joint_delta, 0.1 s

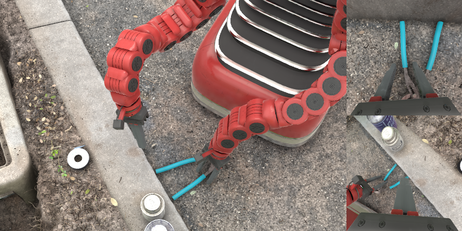R joints 18 4 8 27 42 -36 169, 535 -196 207, 24 35 -90, 20 -93 -31, 0. L joints -82 -4 26 16 -137 17 48, 467 -17 24, 32 -13 -94, -37 -93 0, 42. Torso joints 140. Camera 1029 228 1742, -36 -23 -90, -51 86 -2

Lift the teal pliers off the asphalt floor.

L481507489485492490480500
